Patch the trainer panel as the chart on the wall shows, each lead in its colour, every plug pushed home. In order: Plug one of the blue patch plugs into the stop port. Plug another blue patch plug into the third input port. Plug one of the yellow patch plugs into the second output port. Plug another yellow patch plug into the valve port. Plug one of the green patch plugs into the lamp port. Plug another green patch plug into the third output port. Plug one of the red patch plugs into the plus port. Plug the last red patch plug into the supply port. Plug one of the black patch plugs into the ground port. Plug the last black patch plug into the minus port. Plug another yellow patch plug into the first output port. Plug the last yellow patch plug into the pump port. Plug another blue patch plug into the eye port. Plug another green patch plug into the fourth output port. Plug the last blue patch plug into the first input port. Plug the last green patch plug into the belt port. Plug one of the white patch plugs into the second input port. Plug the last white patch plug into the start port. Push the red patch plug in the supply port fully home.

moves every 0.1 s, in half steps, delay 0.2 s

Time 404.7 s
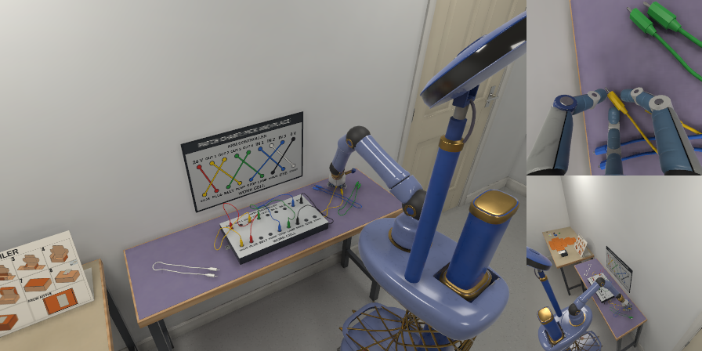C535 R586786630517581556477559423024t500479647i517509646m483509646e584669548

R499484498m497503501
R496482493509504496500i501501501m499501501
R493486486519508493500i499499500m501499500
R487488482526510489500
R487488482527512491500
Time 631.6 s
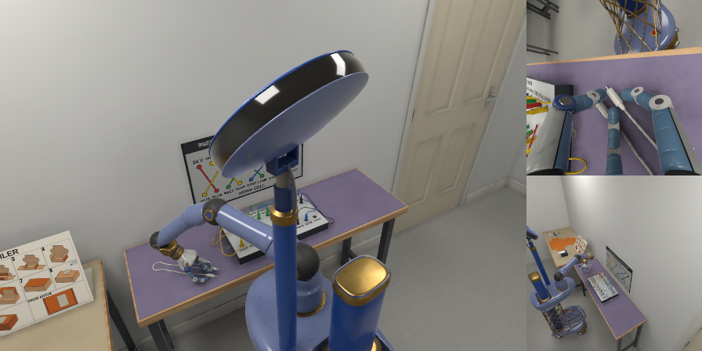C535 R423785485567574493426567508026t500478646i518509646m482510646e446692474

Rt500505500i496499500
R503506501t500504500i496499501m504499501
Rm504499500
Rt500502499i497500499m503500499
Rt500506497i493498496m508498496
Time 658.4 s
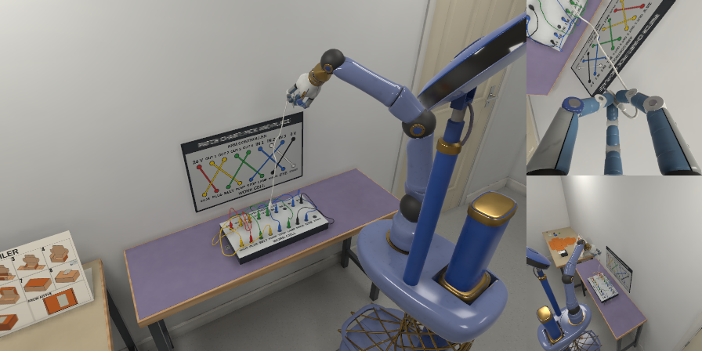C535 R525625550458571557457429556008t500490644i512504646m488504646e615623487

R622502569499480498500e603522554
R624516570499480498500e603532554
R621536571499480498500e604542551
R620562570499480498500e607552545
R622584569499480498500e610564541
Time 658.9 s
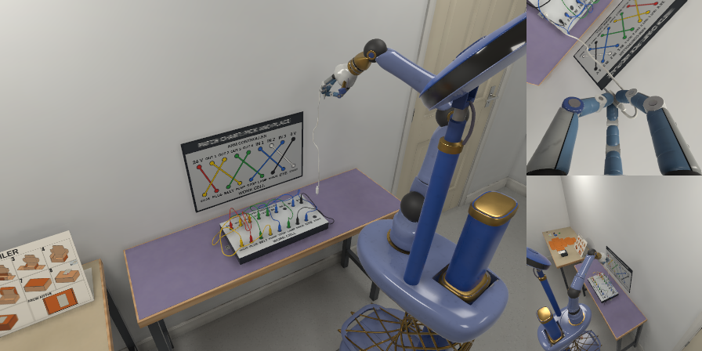C535 R557626569447570548447429546008t500490644i512504646m488504646e647627503

R622600569499480498500e606576538
R621608571497480499500e599584537
R620606570497480499500e585588536
R610600563499482498500e568586533
R562596538499486498500
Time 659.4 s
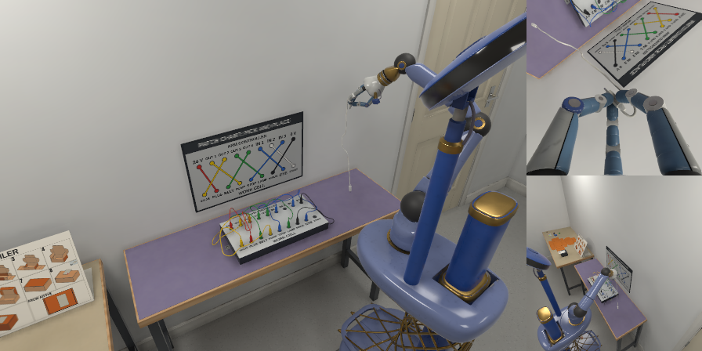C535 R585646585440571538440429537008t500490644i512504646m488504646e675645514

R504590509500492500500
R454580489500492500500
R428568482501490502500
R413558483501490502500e490508530
R404548479501490502500
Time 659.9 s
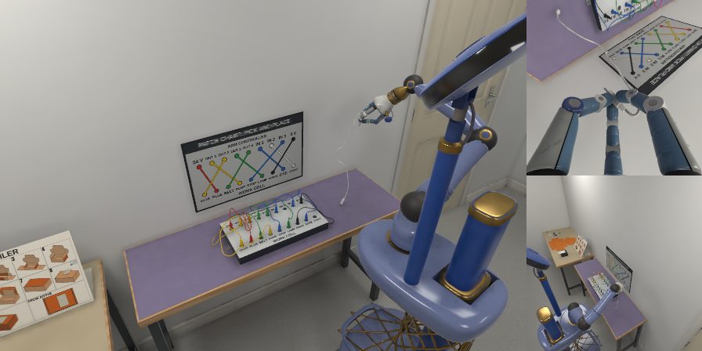C535 R598673594435570529436429528008t500490644i512504646m488504646e687661519

R401542476501492502500
R399538477500494504500
R399538477500494504500
R397538478501494502500e451480536
R400538479501496502500e444478535
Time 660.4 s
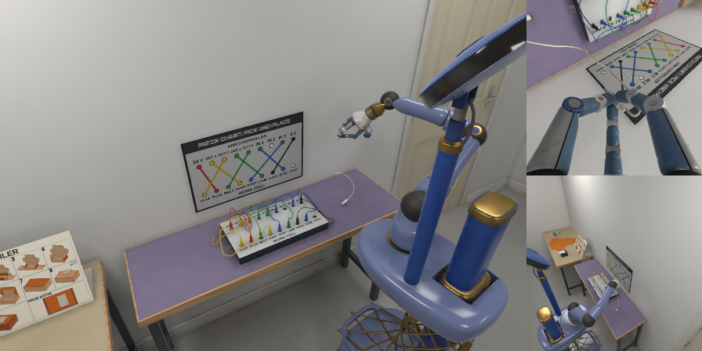C535 R574687589431569524435427522008t500490644i512504646m488504646e681660527

R402536478501496502500e440474532
R403540477e434472529
R405544480
R419560480494512487500
R435572481487526473500
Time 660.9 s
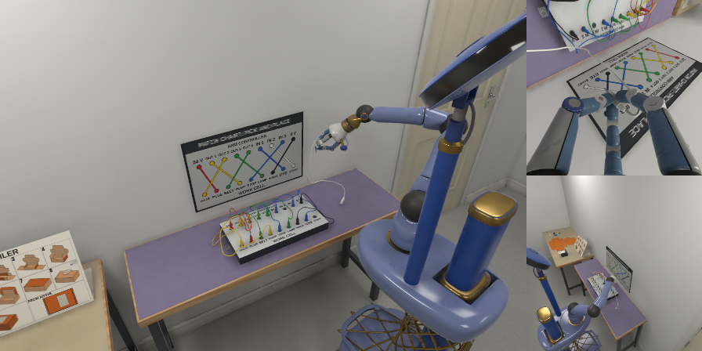C535 R548698583430568520435427519008t500490644i512504646m488504646e666654536

R440578483483538466500
R436580485481544467500
R431584483485550474500
R428588480492554484500e355500501
R429590479503556496500e377520510
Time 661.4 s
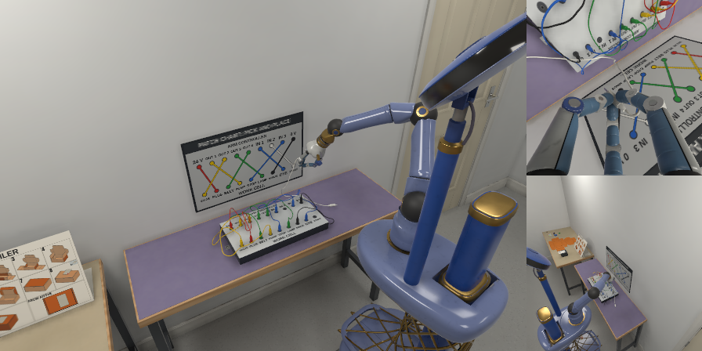C535 R530718579451584524428446543008t500490644i512504646m488504646e633641536

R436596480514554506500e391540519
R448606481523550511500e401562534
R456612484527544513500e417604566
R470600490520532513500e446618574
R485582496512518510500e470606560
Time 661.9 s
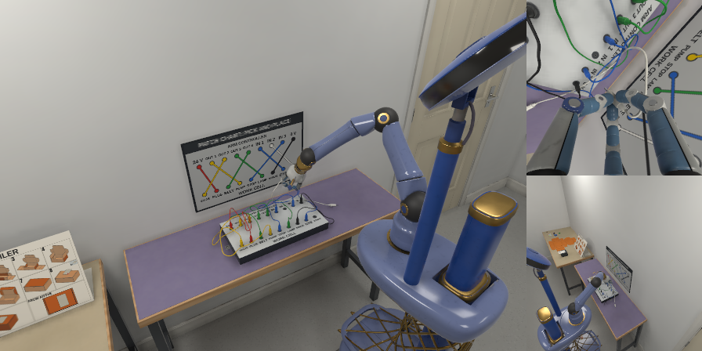C535 R516742575469585542450448569007t500490644i512504646m488504646e602649541

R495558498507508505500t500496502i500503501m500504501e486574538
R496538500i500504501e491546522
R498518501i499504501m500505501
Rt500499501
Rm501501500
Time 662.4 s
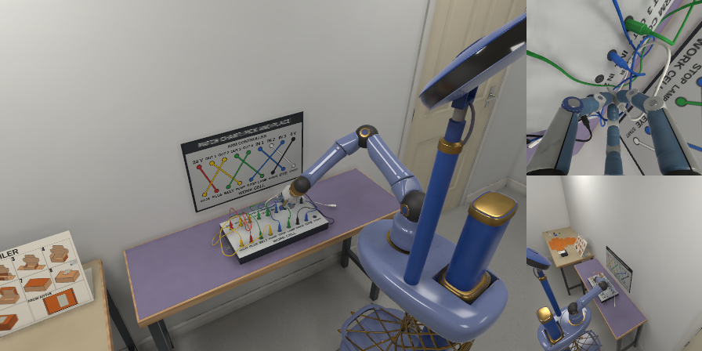C535 R511765573474578557467437571011t500488646i513506647m487506647e594672554

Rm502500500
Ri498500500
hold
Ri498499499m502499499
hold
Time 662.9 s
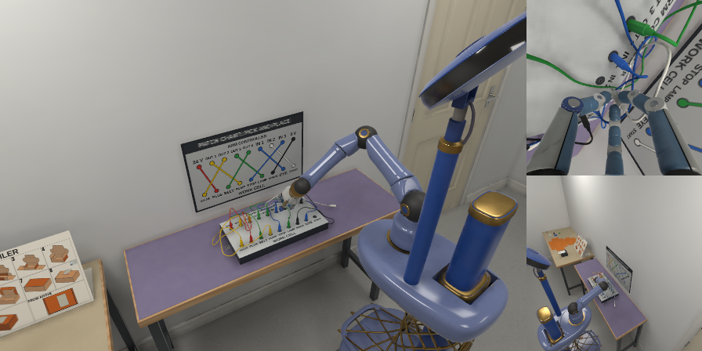C535 R511765573474578557468437570013t500486647i513508647m487509647e593672555

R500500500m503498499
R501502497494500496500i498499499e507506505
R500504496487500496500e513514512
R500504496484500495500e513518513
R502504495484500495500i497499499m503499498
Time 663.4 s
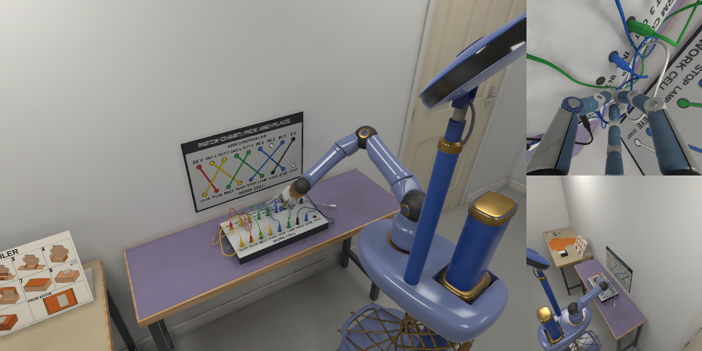C535 R511766573474579556467438571012t500486647i512507647m488507647e594673555

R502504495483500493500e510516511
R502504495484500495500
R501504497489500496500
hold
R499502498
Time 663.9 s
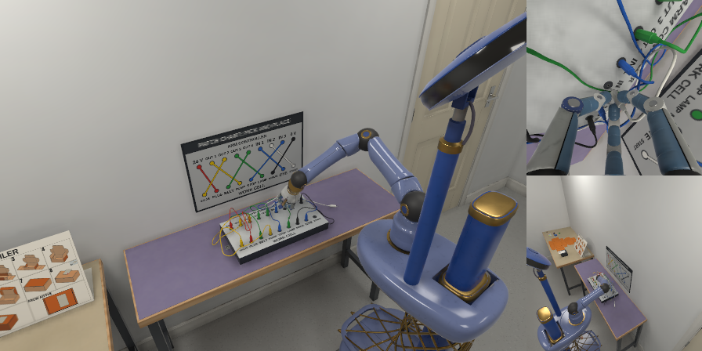C535 R511767571479587544464451580011t500486647i512507647m488507647e597677558

hold
hold
Ri496499499
hold
Rm503500499
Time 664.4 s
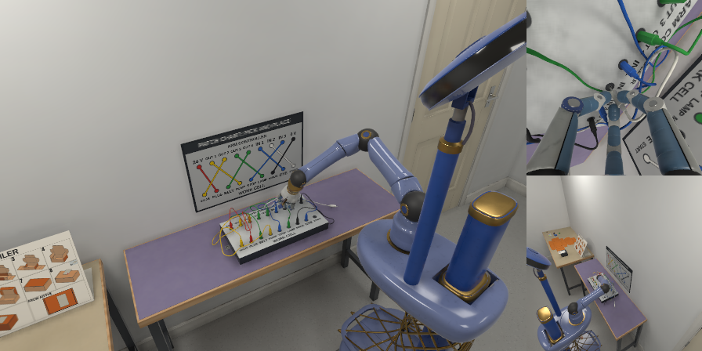C535 R511768571479588542464453580011t500486647i512507647m488507647e597677558

Ri497500498
Rm504500499
Ri497500498
hold
hold
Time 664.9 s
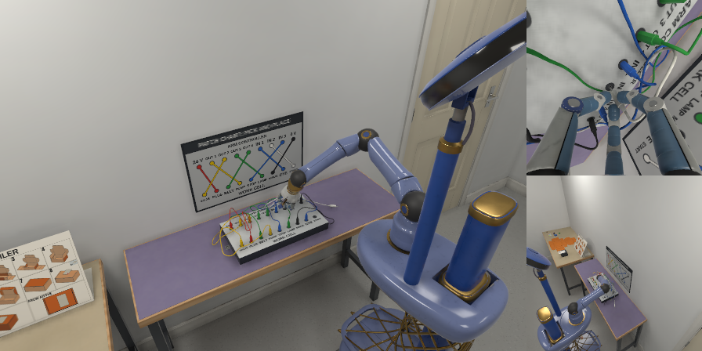C535 R511768571479588542464453580011t500486647i512506646m488507647e597677558

hold
R498500501m504499498
hold
R500502500
R500504500i496500499
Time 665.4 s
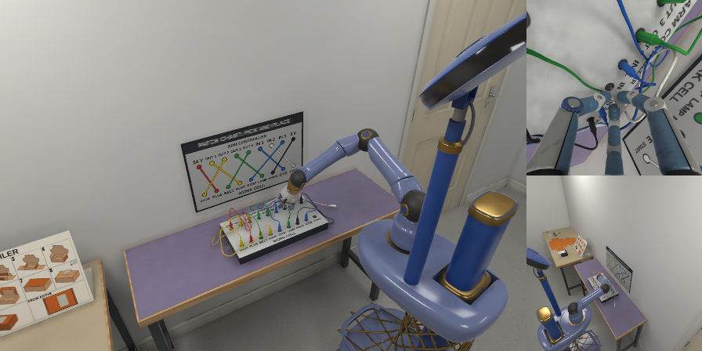C535 R511768571479588542464453580011t500486647i512507646m488507647e596677558

R500506500
R500506500
R500506500i496500499
R500504500
hold
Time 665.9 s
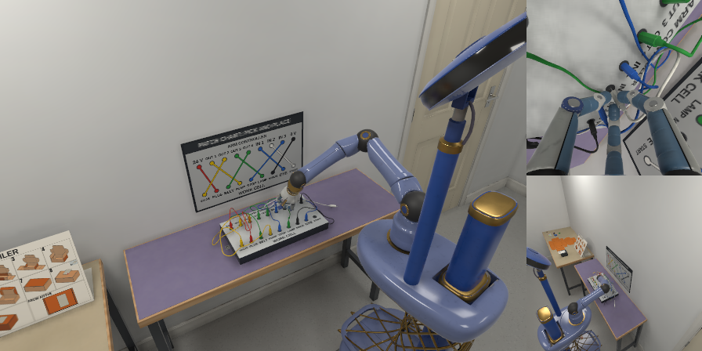C535 R511769571479588542464453580011t500486647i512507647m488507647e596678558

Ri499500500m501500500
Ri502500501m498501501
Ri503500501m497501501
hold
hold
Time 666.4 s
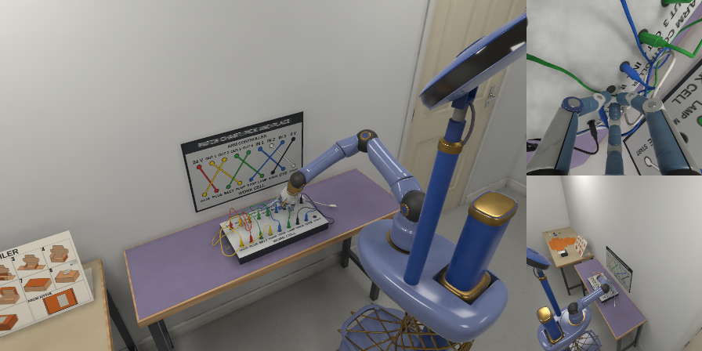C535 R511769571479588542464453580009t500486647i510507646m490507646e596679558

hold
R502500499505494502500t500498500i502501500m498501500
R504500498509488504500t500494500i506503500m494503500
R504500500513484507500t500494500
R503502501513482509500
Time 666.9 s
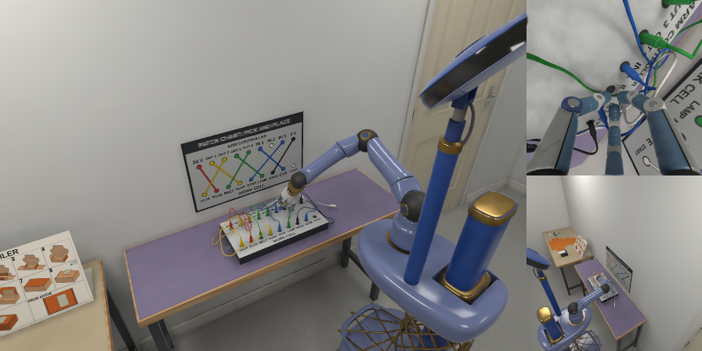C535 R511769571477587544462451578013t500486647i512507647m488507646e596678558

R499504503514480511500
R499502507513480509500
R496502511513482507500
R493500513510486506500
R493500513
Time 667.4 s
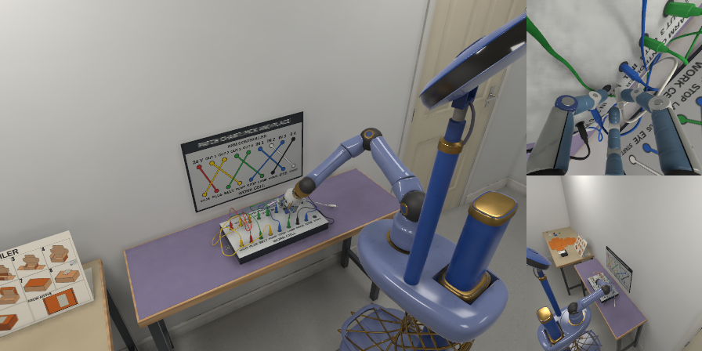C535 R511770572463579549454439564024t500480647i517510647m483510646e601678560

R496500509m500500501
R496500506
hold
hold
Rm500501500
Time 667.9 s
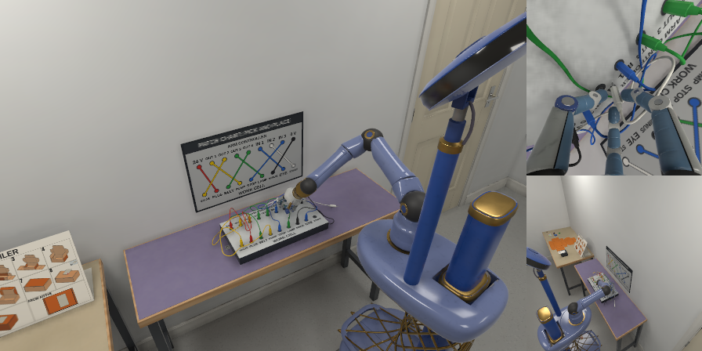C535 R509770575459577550453436561024t500480647i517510647m483509647e602679561

hold
hold
R499500498t500505500i495497500m505498500
R496498497
R496498497t500505500i495497500m505497500
R496498497t500501499i498499499m502499499
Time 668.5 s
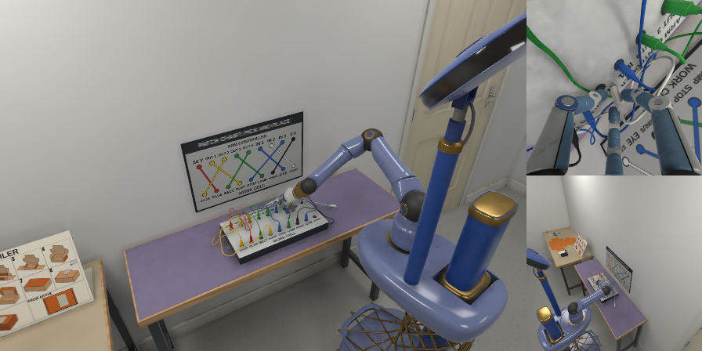C535 R509770575459577550453436561023t500480647i517510647m483510647e602679561

Rt500504498i494497497m506496497
Rt500505498i494497497m506496497
R500500500t500504499i495497498m505497498
Rt500504499i495497498
R500496500m505498498
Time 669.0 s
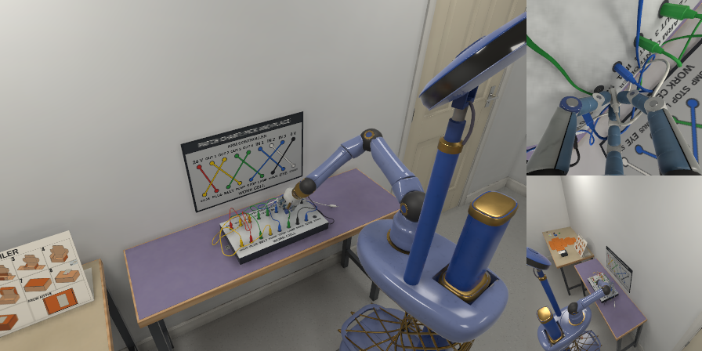C535 R508769574459577550453436560010t500486646i512507646m489506646e601679560

R500492500
R500492500t500504498i494497497
Rm505497497
hold
Rt500505498
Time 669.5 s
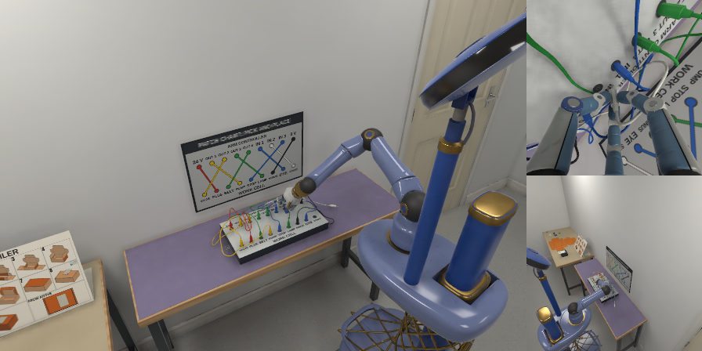C535 R508769574459577550453436560010t500487646i512507646m490506646e601678560

Ri494496497
Rm506497497
hold
Ri493496497
hold
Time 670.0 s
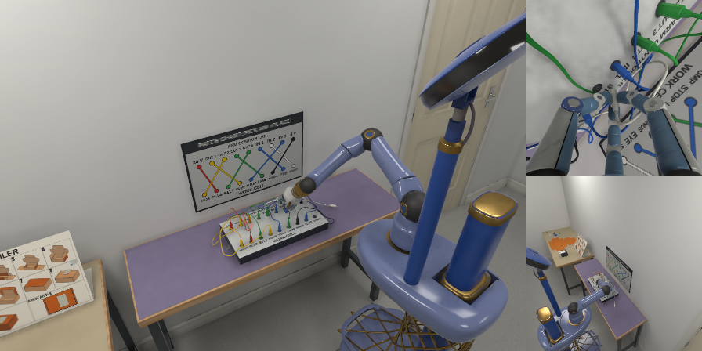C535 R508768574459577550453436560009t500487646i511507646m490506646e601678560

R500498500
Ri493496496e502496495
Rm507496497e505500493
R502498499e507506492
Rt500506497e510508493
